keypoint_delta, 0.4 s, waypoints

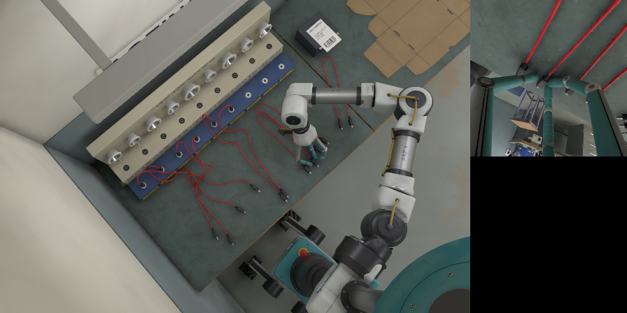R 293 1513 268, 38 85 -37, 71 0 71, 13, tips 0 -26 200, 4 3 199, -7 3 200. Base. Camera 1525, 0 98 18, 100 0 0

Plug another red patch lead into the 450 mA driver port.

R501502499508499510490499491t500507500i498498501m505498500 B500500500
